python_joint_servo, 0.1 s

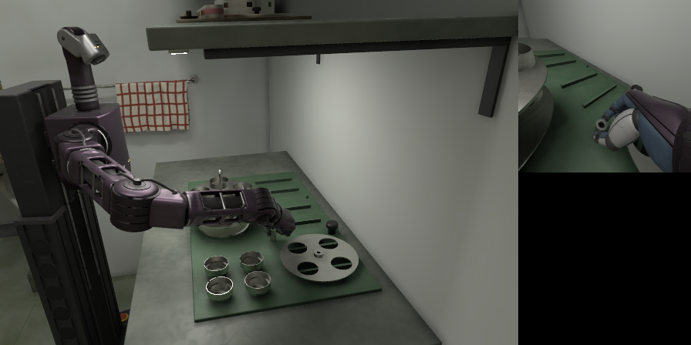R joints 82 54 -95 78 122 -45 -12, 558 -186 892, -22 40 -89, 88 48 0, 5, tips 12 25 104, 14 49 106, 6 36 57, -8 34 52, -18 33 47. Torso joints 622. Base. Camera 499 -1017 1424, 3 92 -39, 100 -4 -3
arm.servo_j([1.431, 0.934, -1.656, 1.366, 2.136, -0.782, -0.215])
arm.gripper.move(0.005)
arm.move_thumb(0.012, 0.025, 0.104)
arm.move_index(0.014, 0.049, 0.106)
arm.move_middle(0.006, 0.036, 0.057)
arm.move_ring(-0.008, 0.034, 0.052)
arm.move_little(-0.018, 0.033, 0.047)
torso.move(0.622)
base.move(0.000, 0.000, 0.000)

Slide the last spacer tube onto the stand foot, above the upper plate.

arm.servo_j([1.454, 0.941, -1.654, 1.377, 2.129, -0.799, -0.193])
arm.gripper.move(0.000)
arm.move_thumb(0.014, 0.036, 0.100)
arm.move_index(0.015, 0.037, 0.101)
arm.move_middle(0.006, 0.036, 0.056)
arm.move_ring(-0.008, 0.034, 0.051)
arm.move_little(-0.018, 0.033, 0.045)
